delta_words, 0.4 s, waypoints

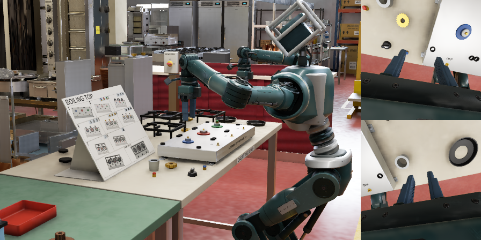R 324 353 2622, 1 100 1, 40 -1 91, 27. L 34 350 1958, 0 100 0, 40 0 92, 60. Base. Camera 1362, 0 18 98, 100 0 0

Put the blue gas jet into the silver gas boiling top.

R right 0 tipaway 0 L away 1 B413543501
